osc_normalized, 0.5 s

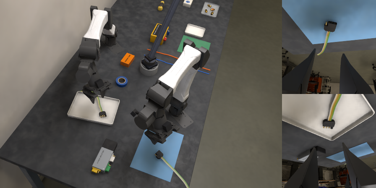R 381 90 903, -5 49 -87, -100 -9 0, 50. L 284 409 913, -6 48 -88, -99 -11 1, 50. Camera 722 737 1861, -43 -46 -78, -80 60 9

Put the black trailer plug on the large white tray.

[-0.011, -0.053, 0.068, -0.006, 0.002, -0.003, -0.33, 0.000, 0.000, 0.000, 0.000, 0.000, 0.000, -0.33]
